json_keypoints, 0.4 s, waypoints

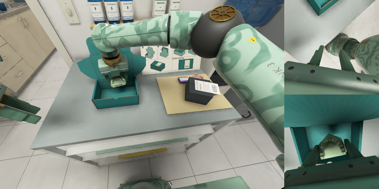R 582 56 116, 16 1 -99, 14 -99 1, 70. L 378 274 197, 1 -42 -91, -77 -58 26, 44. Base. Head -8 50. Camera 193 -11 454, 64 -9 -77, -14 -99 0
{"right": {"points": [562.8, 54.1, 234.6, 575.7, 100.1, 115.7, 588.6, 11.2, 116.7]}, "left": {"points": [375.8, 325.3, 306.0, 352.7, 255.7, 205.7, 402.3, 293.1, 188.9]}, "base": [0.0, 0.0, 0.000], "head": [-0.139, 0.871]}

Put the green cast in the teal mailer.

{"right": {"points": [577.1, 94.2, 174.4, 597.3, 136.2, 56.0, 597.9, 51.6, 56.3]}, "left": {"points": [376.2, 325.7, 305.5, 353.2, 255.9, 205.3, 402.8, 293.3, 188.5]}, "base": [0.3, -0.6, 0.000], "head": [-0.138, 0.871]}
